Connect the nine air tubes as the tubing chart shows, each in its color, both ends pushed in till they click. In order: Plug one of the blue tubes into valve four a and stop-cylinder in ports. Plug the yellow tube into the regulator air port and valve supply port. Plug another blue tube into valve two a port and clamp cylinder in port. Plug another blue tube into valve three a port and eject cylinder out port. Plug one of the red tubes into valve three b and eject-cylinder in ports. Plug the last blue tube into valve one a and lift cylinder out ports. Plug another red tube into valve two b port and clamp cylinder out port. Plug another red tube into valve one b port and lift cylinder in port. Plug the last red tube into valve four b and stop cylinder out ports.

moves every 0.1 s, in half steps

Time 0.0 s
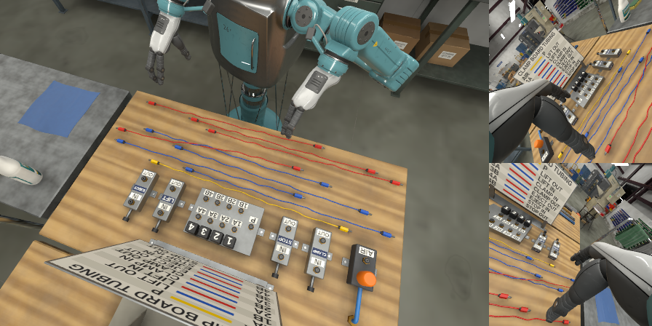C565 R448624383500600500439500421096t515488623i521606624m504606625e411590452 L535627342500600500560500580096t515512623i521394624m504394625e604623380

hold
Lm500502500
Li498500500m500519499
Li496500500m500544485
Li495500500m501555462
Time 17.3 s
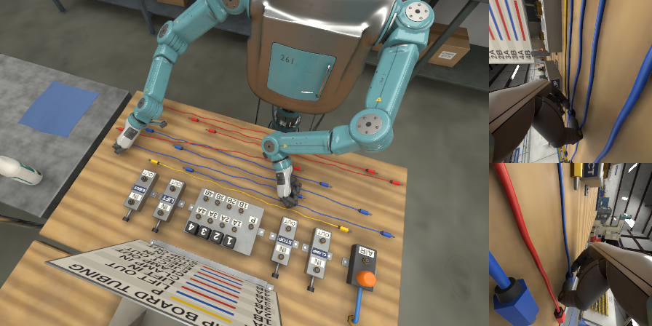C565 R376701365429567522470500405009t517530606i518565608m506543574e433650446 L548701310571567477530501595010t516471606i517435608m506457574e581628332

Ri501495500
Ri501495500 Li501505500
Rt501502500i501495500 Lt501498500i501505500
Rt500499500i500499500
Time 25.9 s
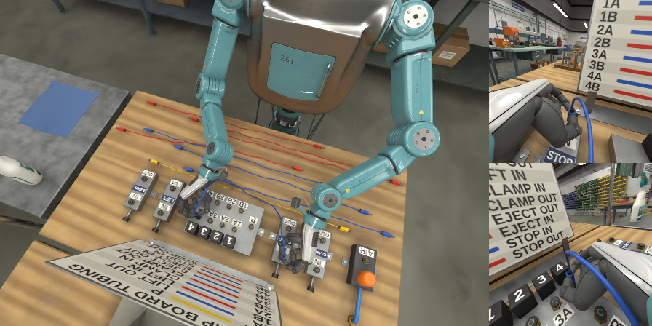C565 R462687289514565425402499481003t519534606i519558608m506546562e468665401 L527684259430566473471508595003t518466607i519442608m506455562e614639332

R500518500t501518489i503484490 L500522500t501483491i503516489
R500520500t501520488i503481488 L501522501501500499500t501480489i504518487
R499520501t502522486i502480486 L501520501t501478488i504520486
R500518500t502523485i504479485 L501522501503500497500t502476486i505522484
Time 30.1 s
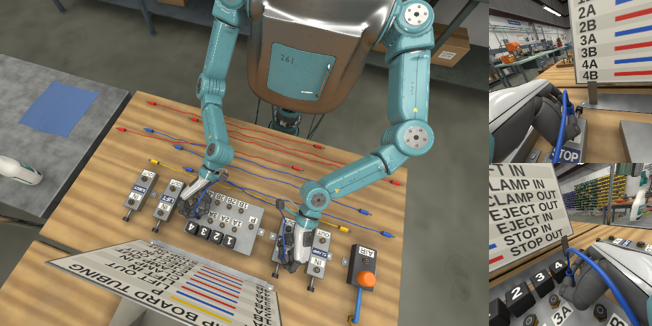C565 R462688289513565425402499481003t520535606i519558608m506546562e468665401 L527688259451583474474515595002t516466607i518443608m506454562e606634330

Rt499522486i505478483 L500510497
Lt502486493i503514490
Lt502484492i503516489
Lt503481490i504518487
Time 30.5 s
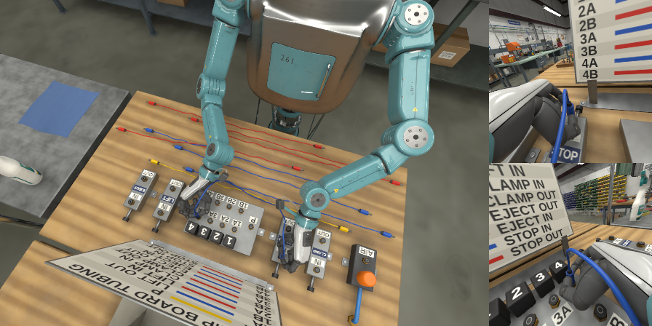C565 R462688289514565425402499481003t519535606i518559608m506546562e468665401 L527688259451583474474515595002t517466606i519443608m506454562e606634330

Lt503479488i504520485
Lt503476485i504522482
L500512500i505522482
L501518501
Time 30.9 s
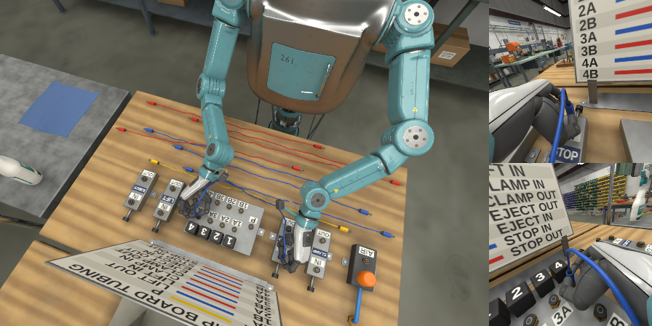C565 R462688289514565425402499481003t519535606i518559608m506546562e468665401 L527689259451583474474515595001t517465606i519443608m506454562e606634330

L501522501t503477486
L500522500503500500500
L501520501t504478488
hold
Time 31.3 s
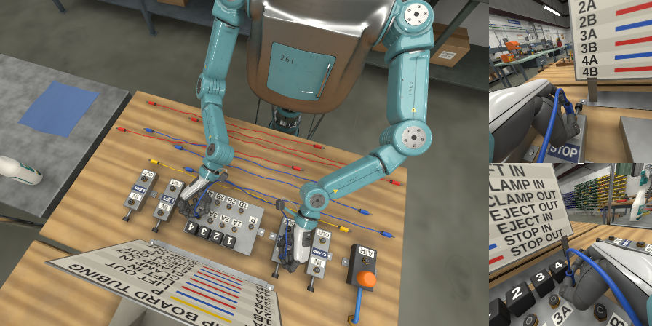C565 R462688289514565425402499481003t519535606i518559608m506546562e468665401 L527690259451583474474514595000t516464605i519443608m506454562e605635330

hold
hold
R500510500t499512494i503487492 L500512500t501489495i502513493
R500506500t501500500i500499500 L500506500500500500500t499500500i500501500
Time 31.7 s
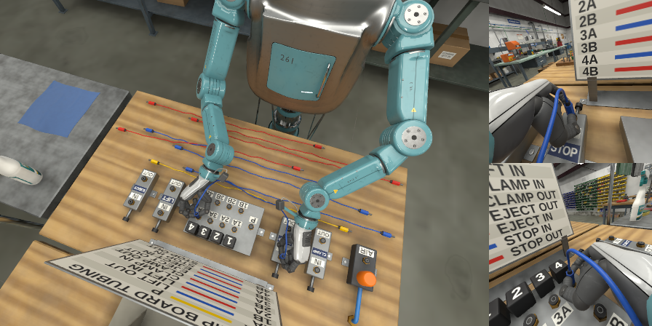C565 R462688289514565425402499481003t519534606i518558608m506546562e468665401 L527690260451583474474514595001t517464605i521443608m506454562e606635330

R500504500500500500500t500499500i500501500 L499504499t500501500i500499500
R500500500t500498500i500502500 L499500499500500503500t500501500i498498500
R500490500t500497500i500502500 L499486499504500513500t500502501i499499499
R501480499503500497500t500497501i500503500 L497472500506500522500t500503500i499498499
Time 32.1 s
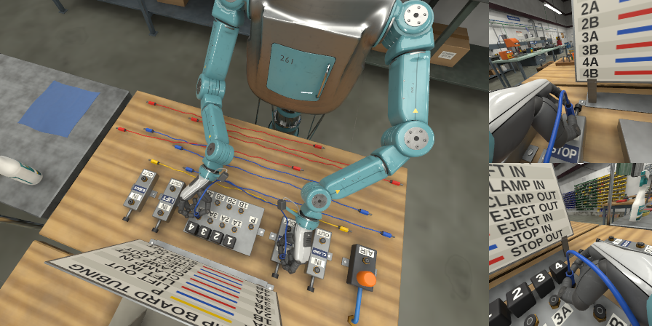C565 R462687289514565426402499481007t519532606i518561608m506546562e468666401 L527688259446580475473511596005t516467606i519440608m506454562e607635330

R506474495504500499500t499495500i499506499m500499504e495488486 L494464503507502526500t500507500i498493499m500501504
R512476489504500499500m500499506e498486480 L488466508507502526500t501508501m500501506
R523484490504500499500t498498500m500500506 L485476516507502526500t501504501i499496500m500501506
R533490494503500497500i500501500m500500506 L483486526509502524500t501500500m500500506
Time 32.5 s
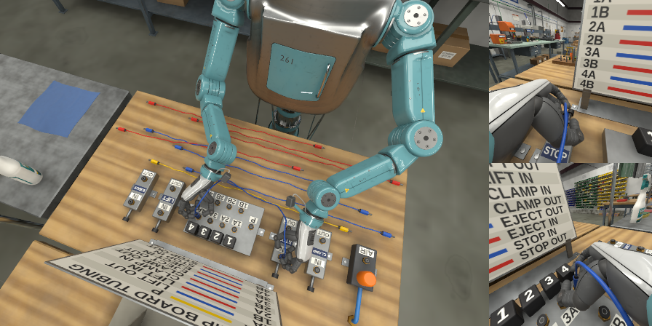C565 R466683287515567428402501481013t518528606i517566607m506545568e468663398 L524682262432570480473501596014t517474607i517434607m506456568e612635330

R533498500m500499505 L487496528506502516500m500500506
R525504501m500499504 L490502522501500507500m500501505e506504503
R511512501m500499503 L495512510t500499500
R500518500 L500518500
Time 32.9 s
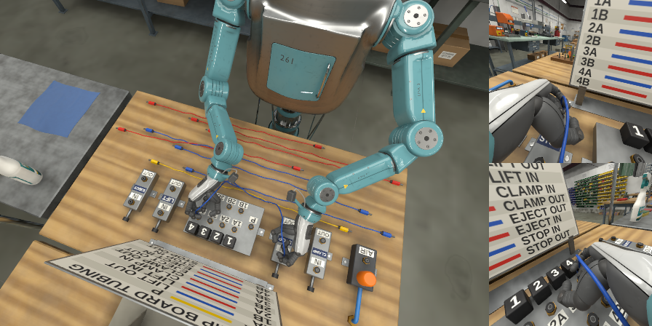C565 R470684287515567428402501481012t517528607i518566608m506543573e471664397 L522682266428567481473498596012t517472606i517434607m506457574e614636331

R496524501503500500500 L502524496501500499500
R494530500504500499500m500500501 L502530496503500497500
R494536500506500497500 L503536497506500497500i499500501
R496544498 L501544499m500499501
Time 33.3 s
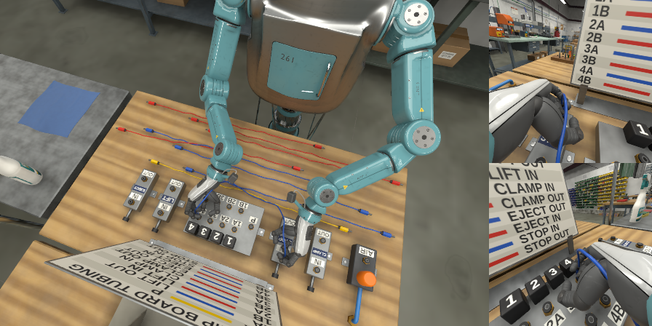C565 R469685288514568428402500481012t517528607i518566607m506543573e472664397 L523684265429568481474499596011t517472606i518435607m506457573e613637332

R497550497507502496500m500501502 L500546497506500497500
R499554499i498501501 L501548499
R496548498 L503548497510498499500i498499501
R496548498506500492500 Li498498501m499499502
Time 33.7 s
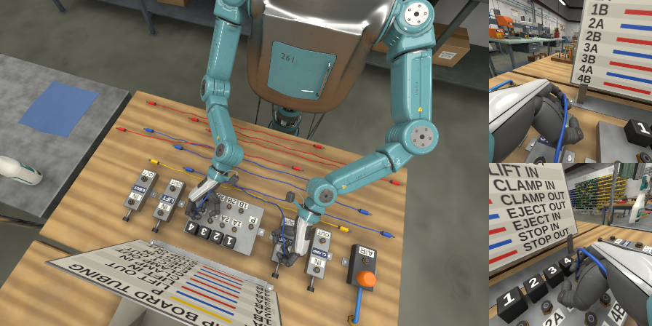C565 R469686288513569429402499481011t517528607i519565607m506543573e472664397 L523684265429568480473500596011t517472606i518435607m506457573e612637332

Rm500501503 Lm500499503
Ri497501501 L503548497508500500500i497498501m500499503
Ri497502501
Li497497501m500499503
R497546500i496502501 L503546497i497497501
